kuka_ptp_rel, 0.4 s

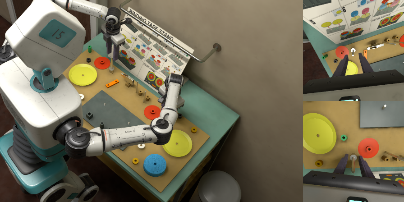R joints 85 28 -96 66 -91 81 -141, 574 -199 36, 0 0 -100, 0 100 0, 44. L joints 109 32 -113 85 -73 79 47, 524 186 143, 0 0 -100, 0 -100 0, 43. Torso joints 328. Base. Camera -263 -817 1574, 44 38 -82, 76 -64 11

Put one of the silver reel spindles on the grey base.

R: PTP_REL {A1 -0.13, A2 -0.09, A3 -0.03, A4 -0.18, A5 0.01, A6 -0.04, A7 -0.09}
R: GRIP(22.6)
